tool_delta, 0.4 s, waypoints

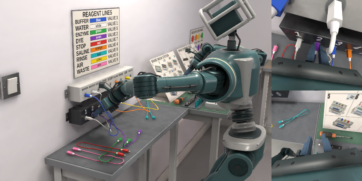R 305 477 2079, -57 82 7, 12 0 99, 30. L -180 548 1577, -66 68 32, 44 0 90, 12. Base. Camera 1516, 0 26 96, 100 -1 0

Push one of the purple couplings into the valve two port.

R499500500 L499500498500500500518 B500500500
